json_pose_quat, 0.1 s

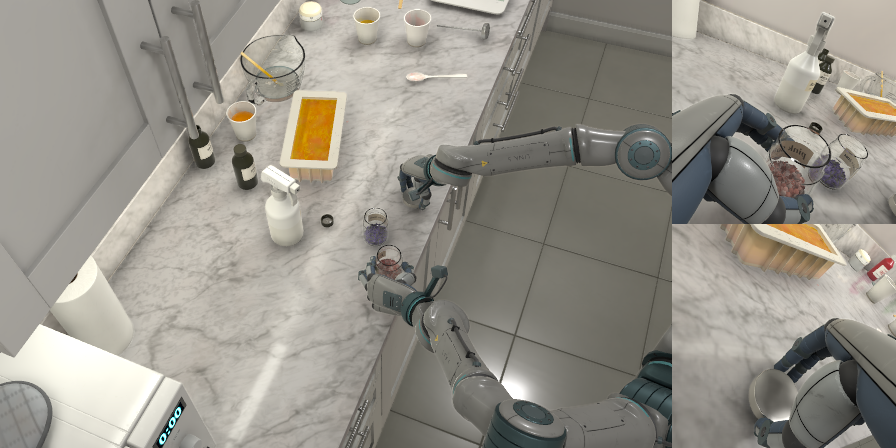R 715 9 20, 0 -1 -100, 97 -26 0, 46, tips 16 15 122, 23 76 123, 6 75 123, -8 28 64, -17 31 56. L 606 217 77, 54 -68 -50, -78 -62 0, 47, tips 15 -15 122, 24 -77 123, 6 -78 124, -8 -29 64, -17 -31 56. Camera 91 795 1274, 45 -39 -80, -71 -70 -5
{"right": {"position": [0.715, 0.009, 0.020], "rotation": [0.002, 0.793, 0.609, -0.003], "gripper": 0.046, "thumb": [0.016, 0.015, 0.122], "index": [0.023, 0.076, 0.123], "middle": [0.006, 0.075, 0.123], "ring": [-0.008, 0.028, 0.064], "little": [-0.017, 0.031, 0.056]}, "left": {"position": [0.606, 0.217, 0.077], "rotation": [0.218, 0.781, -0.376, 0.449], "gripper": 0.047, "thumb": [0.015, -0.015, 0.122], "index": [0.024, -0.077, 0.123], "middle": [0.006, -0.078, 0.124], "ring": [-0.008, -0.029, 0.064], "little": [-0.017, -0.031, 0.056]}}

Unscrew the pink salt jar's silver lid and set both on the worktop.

{"right": {"position": [0.716, 0.009, 0.014], "rotation": [0.002, 0.793, 0.610, -0.003], "gripper": 0.030, "thumb": [0.016, 0.038, 0.117], "index": [0.022, 0.061, 0.121], "middle": [0.006, 0.063, 0.120], "ring": [-0.008, 0.028, 0.062], "little": [-0.017, 0.031, 0.057]}, "left": {"position": [0.619, 0.247, 0.068], "rotation": [0.197, 0.796, -0.343, 0.459], "gripper": 0.032, "thumb": [0.017, -0.039, 0.116], "index": [0.023, -0.063, 0.121], "middle": [0.006, -0.063, 0.120], "ring": [-0.008, -0.029, 0.063], "little": [-0.016, -0.031, 0.057]}}
